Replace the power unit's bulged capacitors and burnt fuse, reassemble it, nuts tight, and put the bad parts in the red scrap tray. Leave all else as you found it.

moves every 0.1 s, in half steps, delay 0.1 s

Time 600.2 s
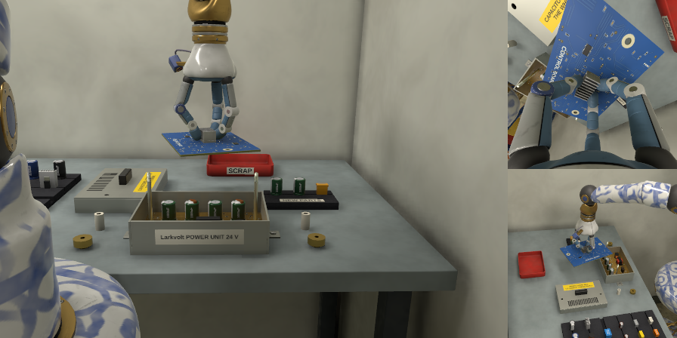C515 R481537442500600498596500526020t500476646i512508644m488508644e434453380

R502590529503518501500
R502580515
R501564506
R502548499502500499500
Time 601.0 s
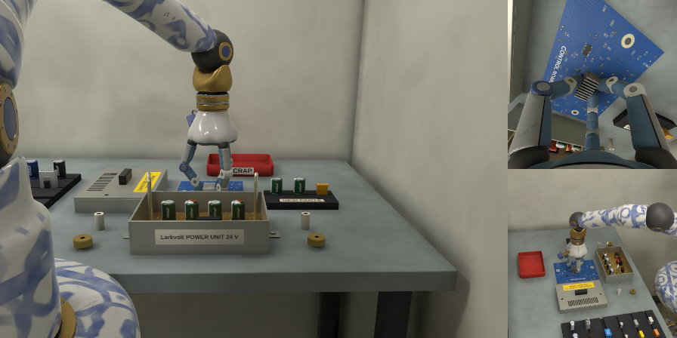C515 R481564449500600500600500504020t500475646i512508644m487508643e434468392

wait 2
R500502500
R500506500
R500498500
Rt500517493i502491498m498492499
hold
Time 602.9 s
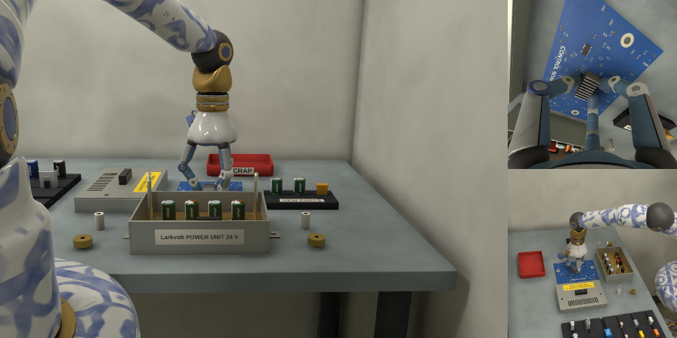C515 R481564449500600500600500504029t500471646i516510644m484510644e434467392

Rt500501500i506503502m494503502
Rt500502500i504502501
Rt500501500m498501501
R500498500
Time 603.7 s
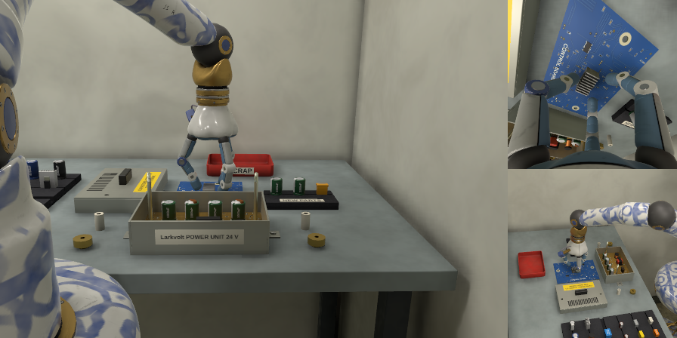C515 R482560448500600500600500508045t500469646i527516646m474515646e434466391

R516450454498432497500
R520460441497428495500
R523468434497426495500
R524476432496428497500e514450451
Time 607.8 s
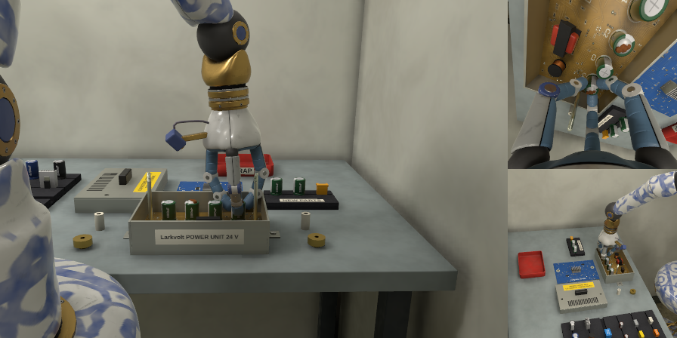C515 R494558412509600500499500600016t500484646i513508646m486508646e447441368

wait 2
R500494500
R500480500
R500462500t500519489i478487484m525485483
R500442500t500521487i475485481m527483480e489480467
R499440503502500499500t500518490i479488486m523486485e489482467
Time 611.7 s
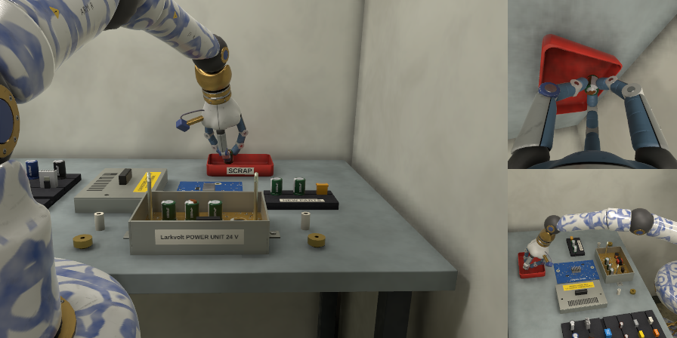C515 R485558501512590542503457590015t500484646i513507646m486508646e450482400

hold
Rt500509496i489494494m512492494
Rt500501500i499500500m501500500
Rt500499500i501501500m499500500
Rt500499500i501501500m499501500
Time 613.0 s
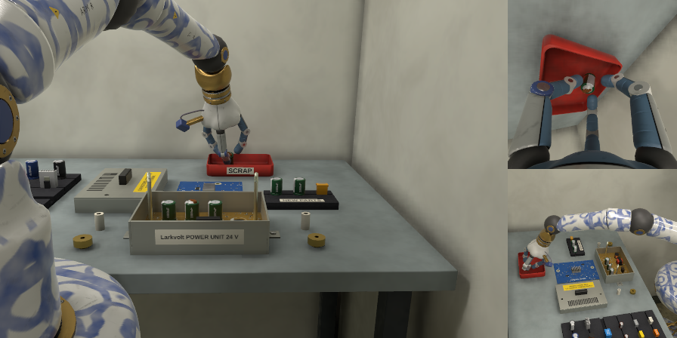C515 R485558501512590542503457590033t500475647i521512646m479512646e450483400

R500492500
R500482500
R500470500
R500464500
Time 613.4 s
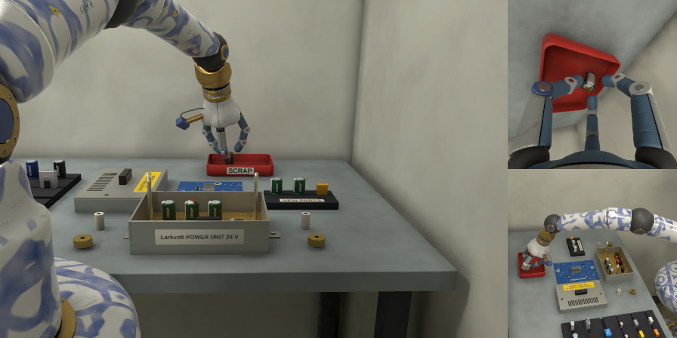C515 R485556501512590542503457590033t500475647i521512646m479512646e450482400

R504462491498500501500
R513464474494500501500
R523470451488500502500
R533476431482500501500e500460479
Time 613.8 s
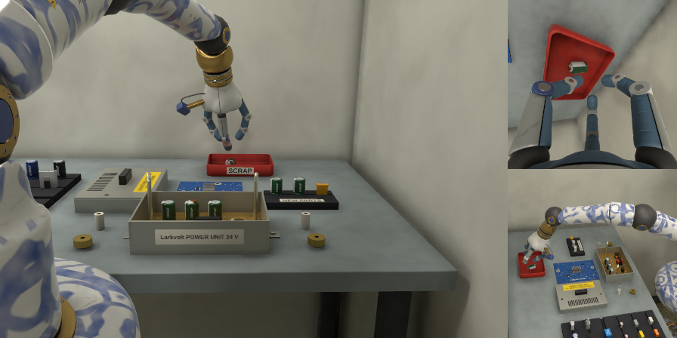C515 R486549498511591541503459591033t500476647i521512646m479512646e451477398

R538482417480500502500e498456476
R542488410480500502500e504456475
R543494409479502500500
R544498411479502500500
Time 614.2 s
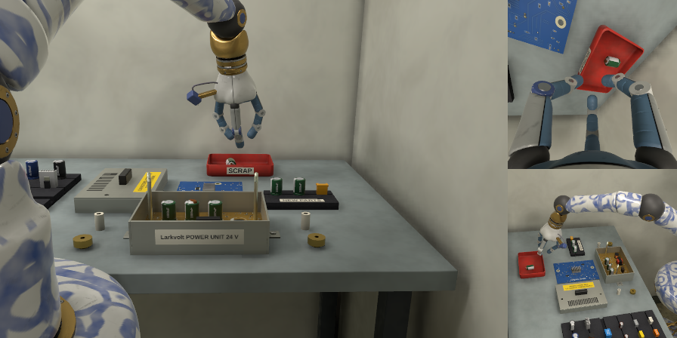C515 R494545481510595529503470595033t500476647i521512646m479512646e451467393

R542500412478500501500
R542502410478500501500
R542508410480502502500
R541514413480502502500
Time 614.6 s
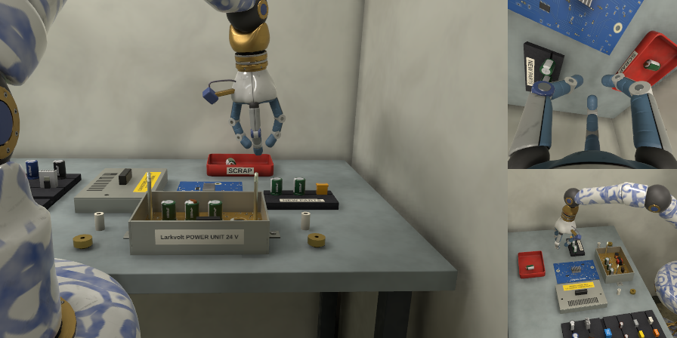C515 R503545461510598515504485599033t500476647i521512646m479512646e453460388

R535518428482500501500
R523522451484500500500
R512518473
R506510490496500500500
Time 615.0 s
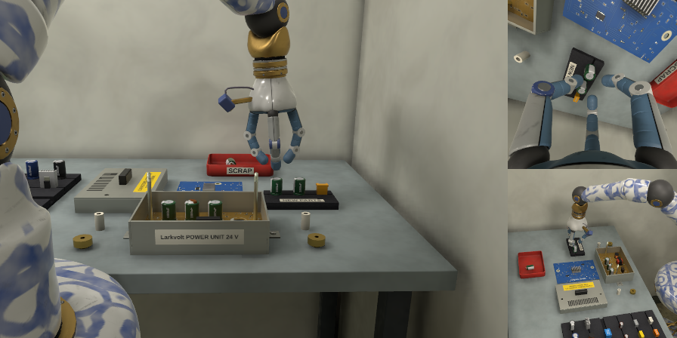C515 R510548445509600502504497600033t500476647i521512646m479512646e456458385

hold
hold
hold
hold
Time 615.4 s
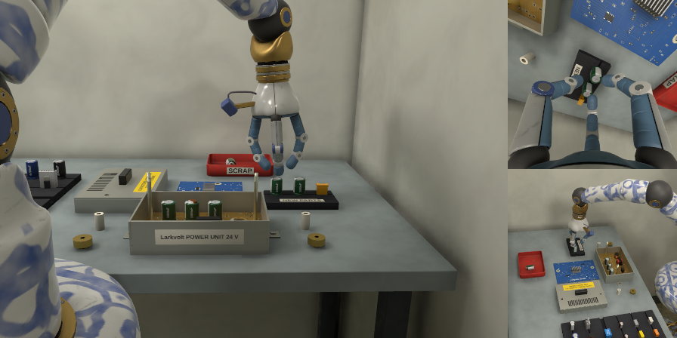C515 R511550444509600500504499600033t500476647i521512646m479512646e456459386

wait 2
R497506504t500501500m501500500
R497512506t500508497i492495497m509495497
R497514506t500503500i499499500m502499500
R497516504500502500500t500505498i494497498m506496498
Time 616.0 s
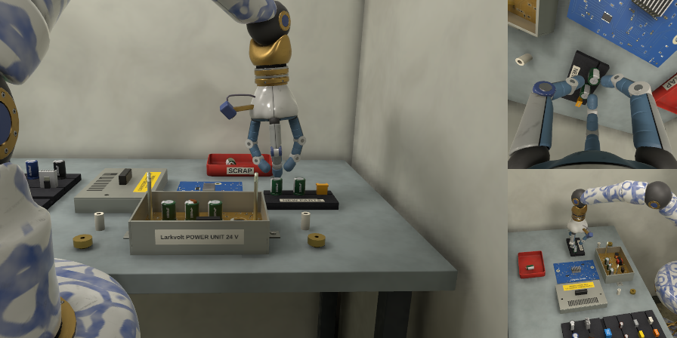C515 R511552445509600500504499600025t500480646i518510645m483510645e456460387

R498520501t500513494i484491492m516491491
R498520501t500498501i501501501m498501501
R500516500
R500512500i512507506
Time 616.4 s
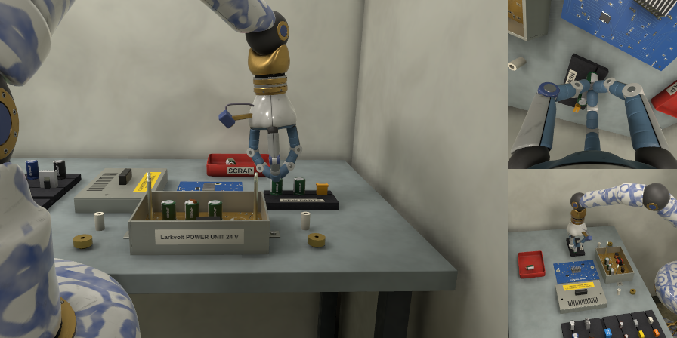C515 R510555445509600500505499600009t500485644i509505641m490506642e457461388

R500514500i513507507m491506505
Ri514507507m490506505
Ri516508509m495503503
Ri518510509m499500500
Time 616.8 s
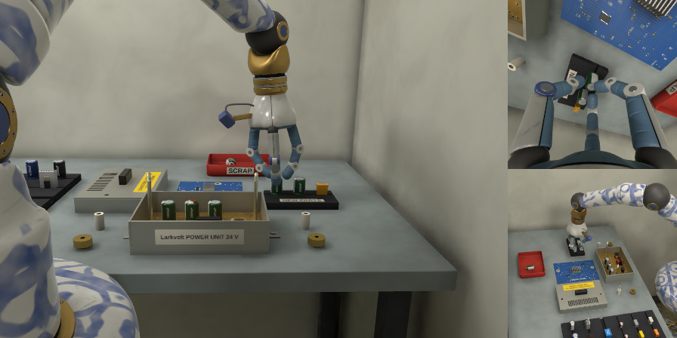C515 R510555445509600501505499600022t500478647i510506641m480512647e457461388

Ri520511510m502499499
Ri522512510
Ri523513511
Ri523513510
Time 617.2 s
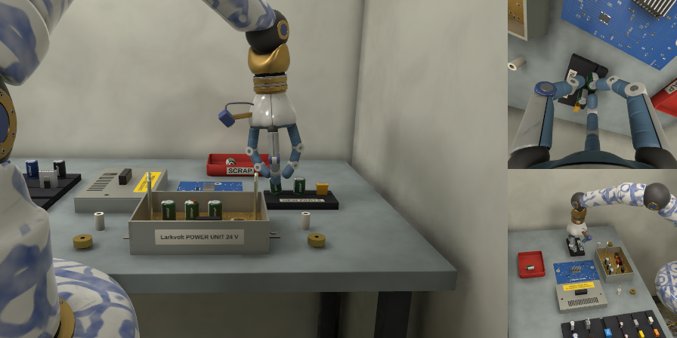C515 R510555446508600501505498600025t500478647i515508643m481511647e457461388

Ri517510506
Ri493496497
Ri486492495
Ri486492495
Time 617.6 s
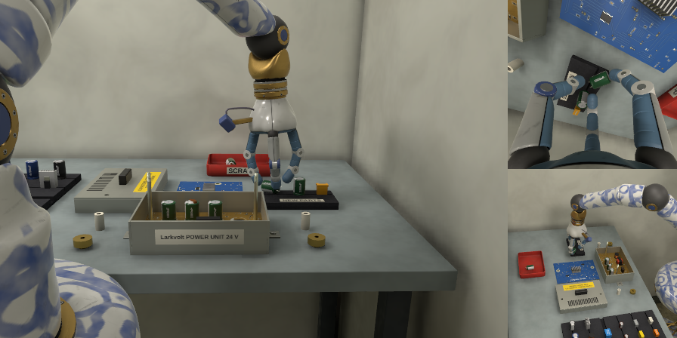C515 R510557445509600500505499600036t500478647i530517651m481511647e457462388

Ri492496497
hold
R500500500
hold
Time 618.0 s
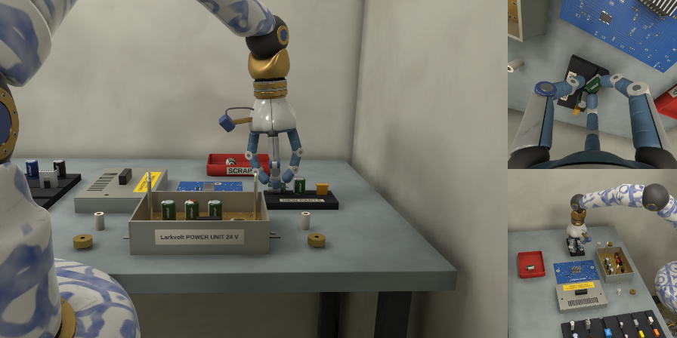C515 R510557445509600500505499600028t500478647i519511647m481511647e457462388

R500498500
R500482500
R504466500
R523460501
R544464501
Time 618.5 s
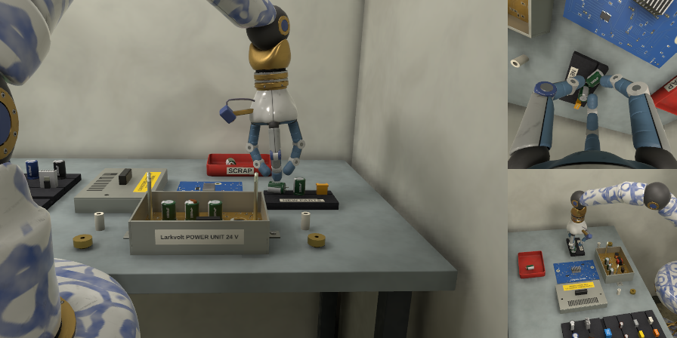C515 R511552446509600500505499600028t500478647i519511647m481511647e457461387

R551486501
R544506501e525522511
R526508501
hold
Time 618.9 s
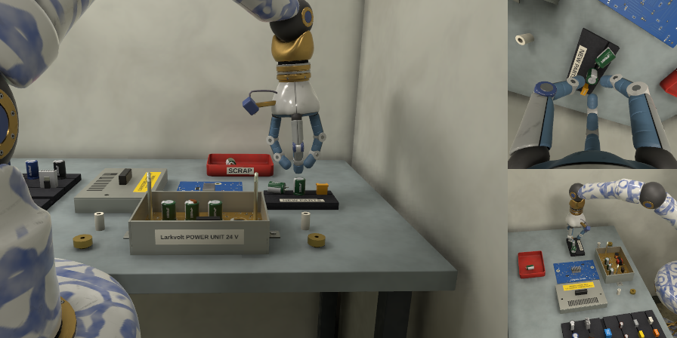C515 R521550446508600500505500600028t500478647i519511647m481511647e463463388

hold
R500500500
hold
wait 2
R498510501
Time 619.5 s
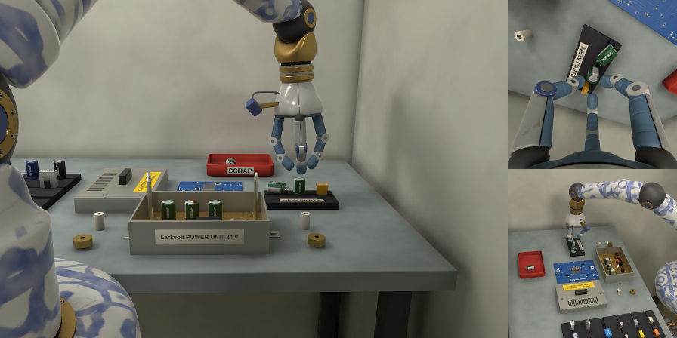C515 R522550446509600500505499600028t500478647i519511647m481511647e463464389

R498520501
R500526500
R499526498
R499520498
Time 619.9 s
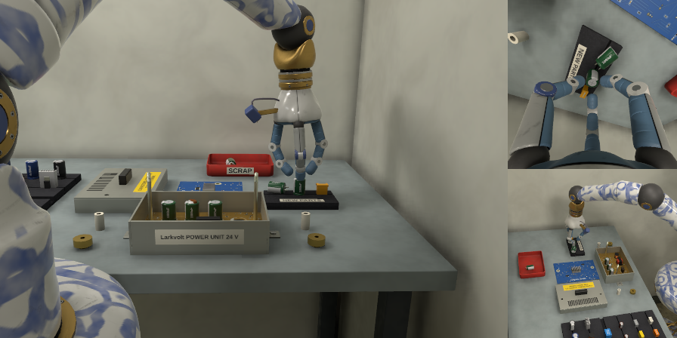C515 R521554446509600500505499600028t500478647i519511647m481511647e463465389

R500514500
hold
R500502500
hold
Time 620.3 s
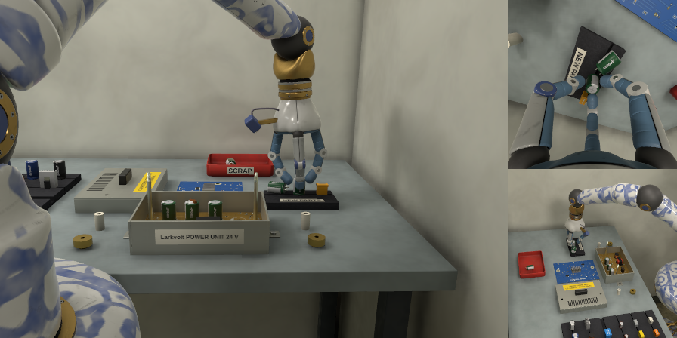C515 R521557446509600500505499600028t500478647i519511647m481511647e464466390

hold
Rt500506500i496497500m504497500
hold
Rt500506500i496498500m504497500
Rt500506500i495498500m505497500
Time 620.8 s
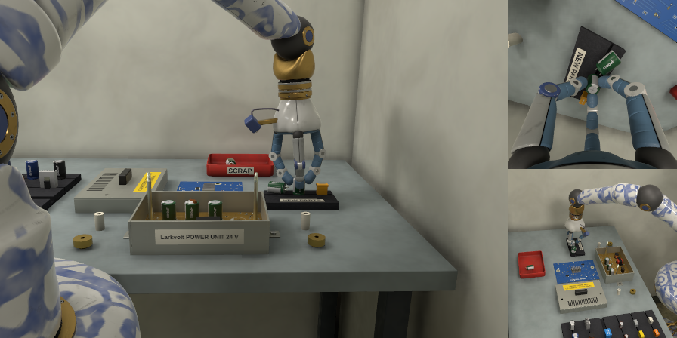C515 R521557446509600500505499600020t500483647i516509647m484509647e464466390

Rt500505498i493497497m507496497
Rt500515491i481489488m519489488
Rt500523485i471483478m529483478
Rt500525483i469482475m531482475
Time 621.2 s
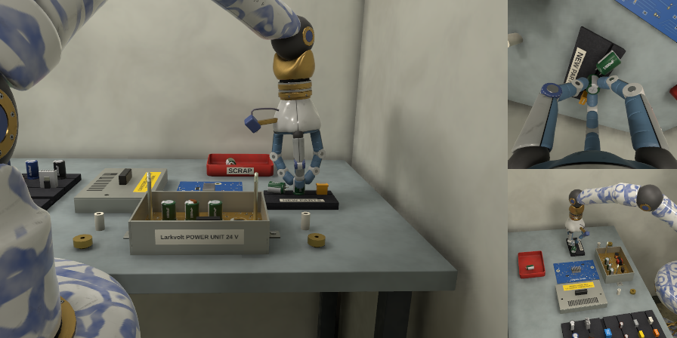C515 R521557446509600500505499600016t500485646i514508646m486508646e464466390

Rt500524485i470483476m530483476
hold
Rm529482477
hold
R500492500
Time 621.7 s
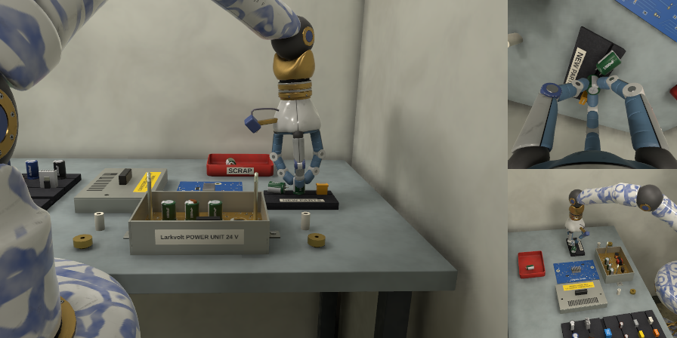C515 R521557446509600500505499600015t500486646i514508646m486508646e464466390

R500482500
R498462497
R493440492
R484428479
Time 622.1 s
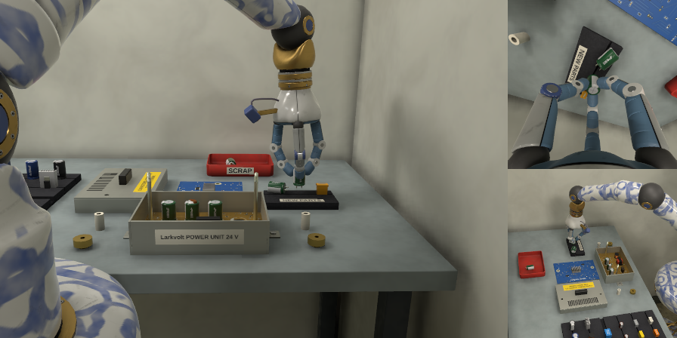C515 R521551445509600500505499600015t500486646i514508646m486508646e463464389

R470428462
R456440447
R448458435e452438447
R445478430
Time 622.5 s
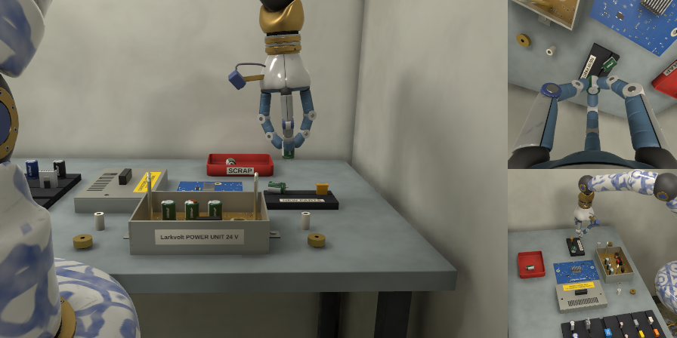C515 R513537436509600501505498600015t500486646i514508646m486508646e457452380

R441492428
R440508426
R441522428
R450534439
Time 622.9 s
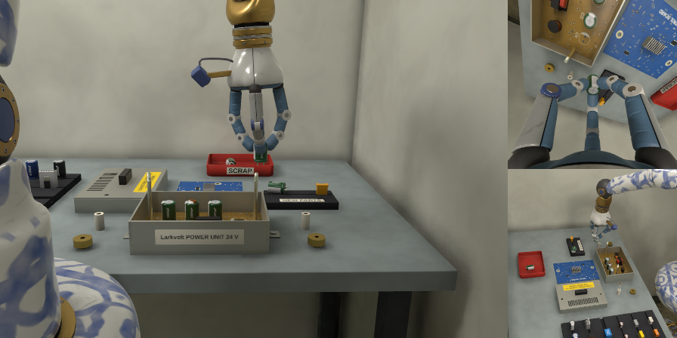C515 R501537420509600501505498600015t500486646i514508646m486508646e448440366

R465544453
R478544473
R491536489
R499522498
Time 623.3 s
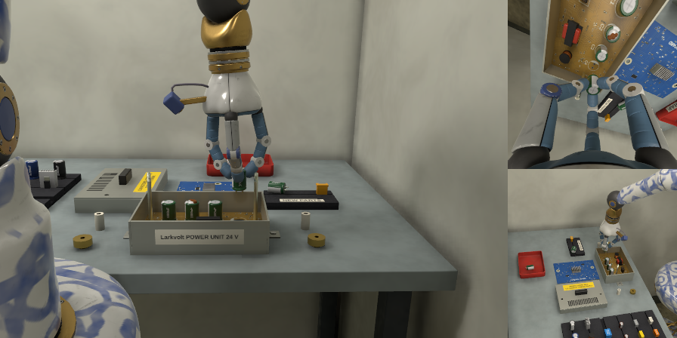C515 R494546412509600500505499600015t500486646i514508646m486508646e445437360

hold
R500500500
hold
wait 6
R501510497502500503500
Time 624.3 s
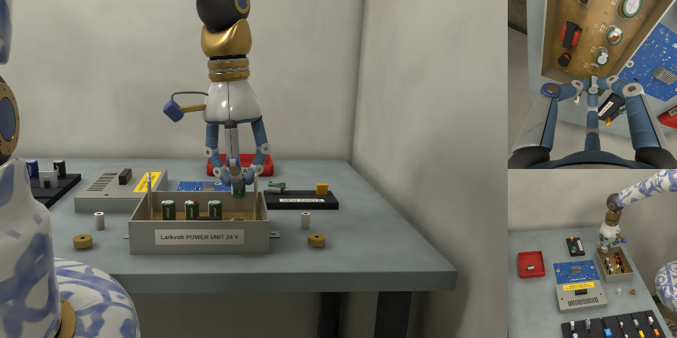C515 R494548412509600500505499600015t500486646i514508646m486508646e445437362

R501520497503500505500
R501526497503500505500
R499526498
R500522500
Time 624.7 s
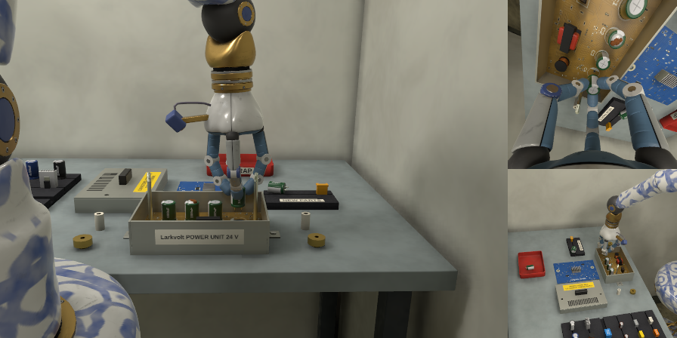C515 R494552411505600502505498600015t500486646i514508646m486508646e447438363

R501516502
R498512501
R498510501
R500510500
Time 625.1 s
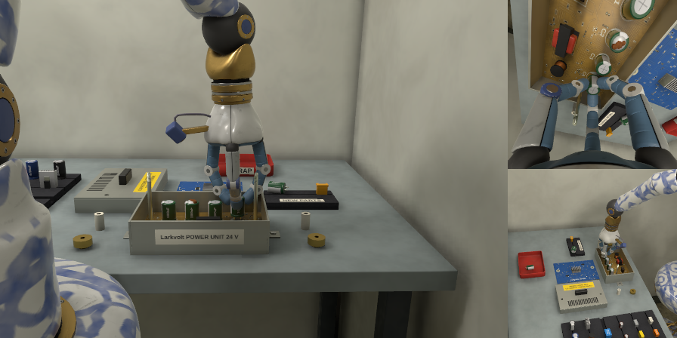C515 R494556411505600502505498600015t500486646i514508646m486508646e448440366

R502512499
R500518500
R500522500500500500500
R500524500
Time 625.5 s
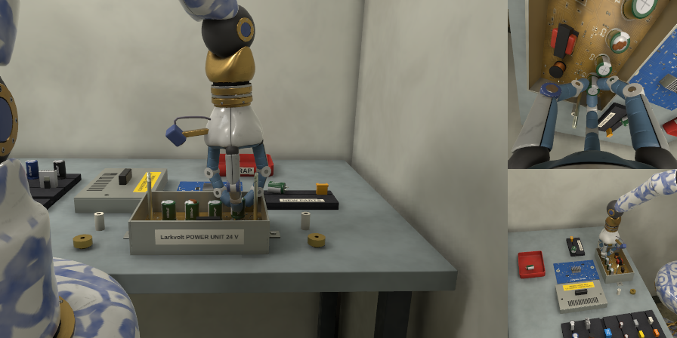C515 R494556411506600502505497600014t500486645i513508645m486507645e448440366

R500526500
hold
hold
R500506500
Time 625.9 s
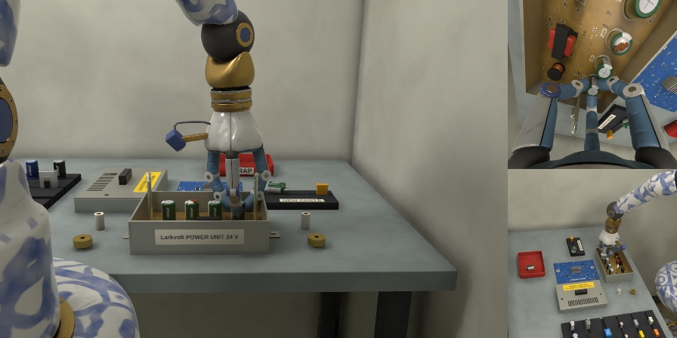C515 R494558411506600503506497600014t500486645i513509645m485507645e449441367

R500498500
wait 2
Rt500518490i477486485m524487485
R500498500t500506497i492495496m509495496
Rt500499500i501500500m499500500e492502502
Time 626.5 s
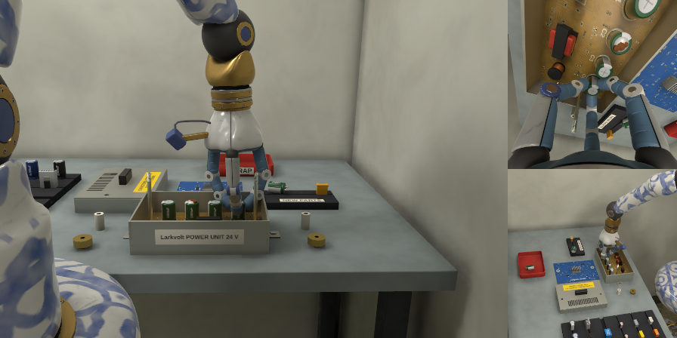C515 R494558412506600502506498600015t500486645i513509646m485507646e449440367

Rt500499500i501500500m499500500
Rt500499499i501501499m499501499
Rt500498499i501501499m499501499
Ri501501499
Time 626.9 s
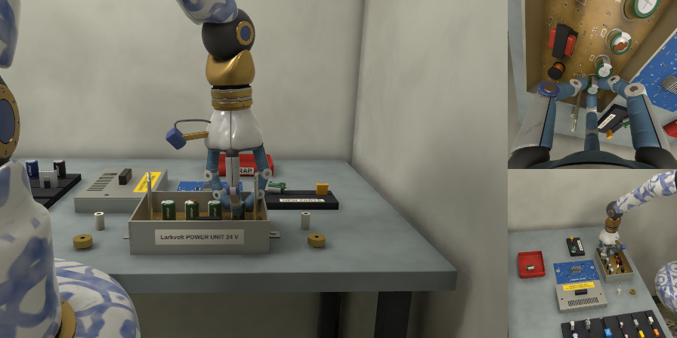C515 R494557412506600502505497600020t500483646i515510646m483508646e448441367

Ri501501500m498501500
R500496500
R500480500
R497460499t500499500
R483454498498498501500t500498501i502500501m500501501
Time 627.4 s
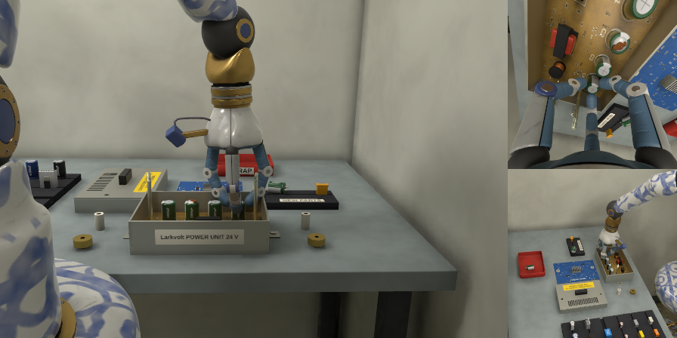C515 R494556412506600502505498600023t500482645i516511645m481509646e447440366

R464460497497494504500t500497501
R439476497498490505500i502500501m500501501
R425492496497488506500t500498501m500501500
R439508497497490506500i501500500
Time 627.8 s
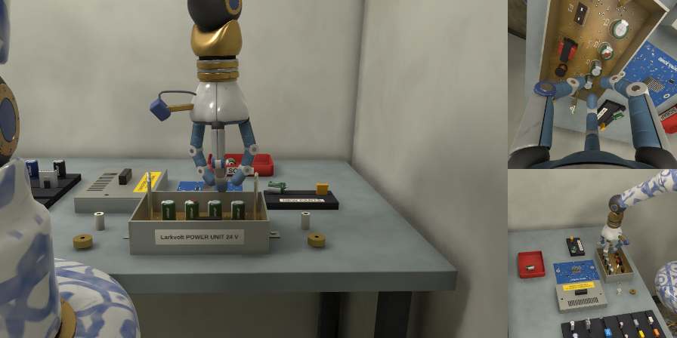C515 R486548411503600502501498600026t500479646i518511646m481510647e444436358

R462518498498494505500i501500500
R483516498
hold
hold
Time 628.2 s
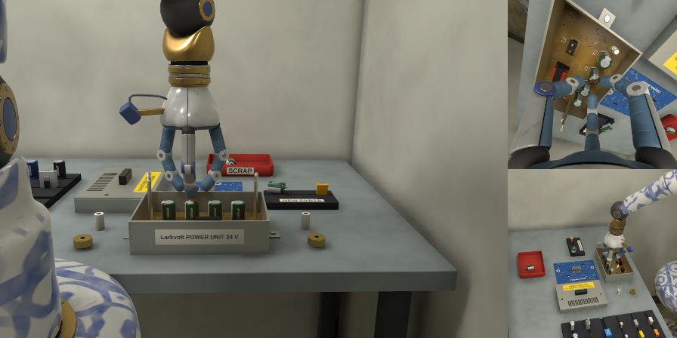C515 R476550410500600500496500600028t500478647i519511646m481511646e443435357

hold
hold
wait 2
R499502503500498500500
R497506504
